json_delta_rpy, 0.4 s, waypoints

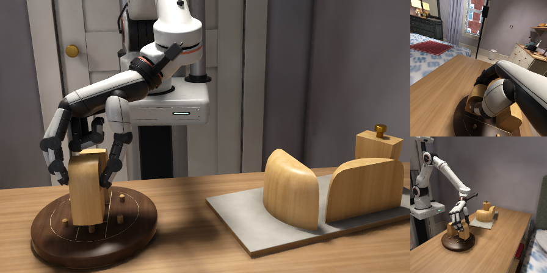R 714 -37 139, 43 -11 -90, 10 -98 17, 43, tips 21 33 176, 33 98 178, 8 96 178, -15 60 79, -31 59 72. Camera 1398 149 449, -94 2 -34, 2 100 -1

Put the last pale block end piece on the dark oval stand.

{"arm": {"position": {"x": -1.5, "y": 0.1, "z": -14.7}, "rotation": {"roll": 0.0, "pitch": 0.6, "yaw": 0.0}, "grip": 0.21, "thumb": {"thumb_x": 3.0, "thumb_y": 27.0, "thumb_z": -7.0}, "index": {"index_x": -1.0, "index_y": -13.8, "index_z": -3.1}, "middle": {"middle_x": -0.4, "middle_y": -12.0, "middle_z": -4.0}, "ring": {"ring_x": -0.3, "ring_y": 0.5, "ring_z": -0.4}, "little": {"little_x": 0.7, "little_y": -0.1, "little_z": 0.0}}}
